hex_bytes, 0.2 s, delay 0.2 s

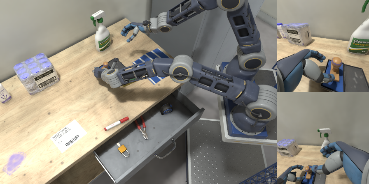R -45 840 888, -70 59 -41, -49 3 87, 46, tips 12 10 104, 17 68 105, 4 68 105, -10 69 102. L -171 1021 811, 13 71 70, 99 -6 -13, 50, tips 12 -8 104, 20 -70 105, 6 -71 105, -8 -34 55. Camera 1240, 2 84 55, 100 -2 0

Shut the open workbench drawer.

8017FF8018008008006EA80080080080080080080080080080080080081488A5D0800800800603800800800800800800800800800800800800
